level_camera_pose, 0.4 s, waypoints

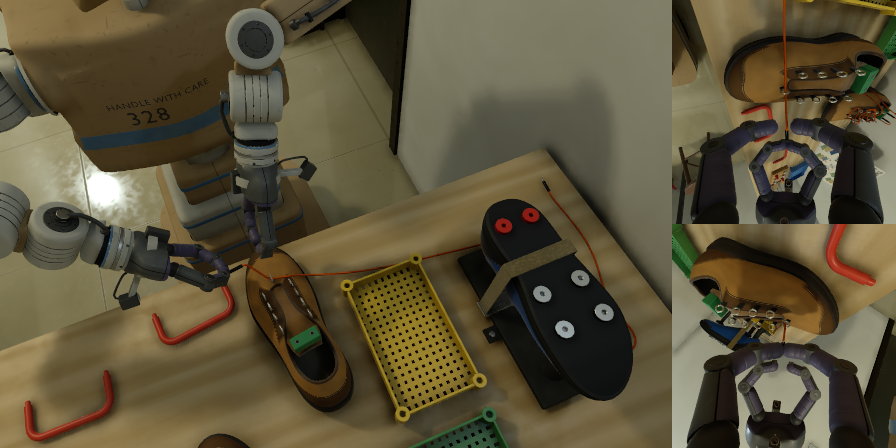R -201 672 288, 79 62 4, -43 50 75, 0, tips 0 -8 130, 0 6 131. L -156 665 320, -11 84 -53, 44 -44 -78, 12, tips 0 15 130, 0 -14 130. Base. Camera 794, -5 88 48, 100 5 0
R450668322579562504457550575000t500500500i500500500 L461666330489584447544456422012t500500500i500500500 B500500500

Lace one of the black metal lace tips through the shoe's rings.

R450668322579561505457550575000t500513491i500480485 L455662328464566434543450425013t500501500
